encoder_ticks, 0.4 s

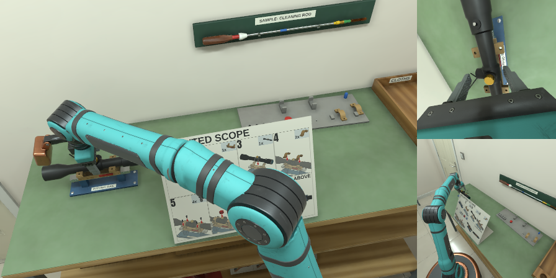R joints -49 16 81 -11 73 -39, 611 576 961, 25 1 -97, -97 0 -25, 72. Base. Camera -147 281 1757, 70 -6 -72, -15 -99 -7
1488,2225,2970,1924,2884,1606,72,0,0,2048

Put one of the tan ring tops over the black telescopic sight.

1503,2214,2905,1935,2961,1576,72,0,0,2048
